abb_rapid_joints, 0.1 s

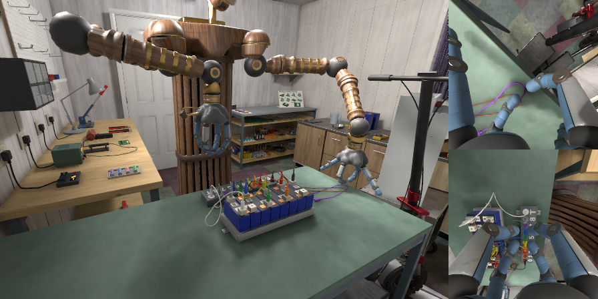R joints 55 98 -101 141 86 -77 -50, 450 -183 250, 1 0 -100, -71 70 -1, 31, tips 0 -25 179, 25 0 179, 0 25 179, -25 0 179. L joints 64 93 -129 99 86 -51 -53, 594 483 23, 0 0 -100, -3 100 0, 24, tips 0 22 162, 146 0 157, 0 -22 162, -146 0 158. Torso joints 439. Base. Camera 1189 -501 529, -84 42 -33, 45 90 1
T_ROB_R: MoveAbsJ [54.8,98.2,-101.3,140.6,85.9,-76.5,-49.8], vmax, fine, tool0;
T_ROB_R: g_MoveTo 30.7;
T_ROB_R: Set_thumb [0.0,-25.0,179.0];
T_ROB_R: Set_index [25.1,0.0,178.8];
T_ROB_R: Set_middle [-0.1,25.3,178.7];
T_ROB_R: Set_ring [-25.1,0.0,178.7];
T_ROB_L: MoveAbsJ [64.1,92.5,-129.1,98.8,85.8,-51.0,-53.0], vmax, fine, tool0;
T_ROB_L: g_MoveTo 23.9;
T_ROB_L: Set_thumb [0.0,21.9,162.5];
T_ROB_L: Set_index [146.4,-0.1,157.2];
T_ROB_L: Set_middle [0.3,-21.6,162.4];
T_ROB_L: Set_ring [-146.1,0.3,157.6];
Set_torso [439.3];
Set_base [0.0,0.0,0.0];

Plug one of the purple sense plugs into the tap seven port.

T_ROB_R: MoveAbsJ [54.8,98.0,-101.7,140.6,85.5,-76.4,-49.7], vmax, fine, tool0;
T_ROB_R: g_MoveTo 30.4;
T_ROB_R: Set_thumb [0.0,-25.5,178.6];
T_ROB_R: Set_index [25.5,0.1,178.8];
T_ROB_R: Set_middle [-0.3,25.1,178.8];
T_ROB_R: Set_ring [-25.3,0.0,178.7];
T_ROB_L: MoveAbsJ [65.1,89.3,-128.0,97.6,82.6,-52.4,-53.0], vmax, fine, tool0;
T_ROB_L: g_MoveTo 23.7;
T_ROB_L: Set_thumb [0.0,22.1,162.2];
T_ROB_L: Set_index [146.7,-0.1,156.9];
T_ROB_L: Set_middle [0.3,-21.4,162.5];
T_ROB_L: Set_ring [-145.5,0.3,157.4];
Set_torso [440.7];
Set_base [-0.1,0.0,0.0];
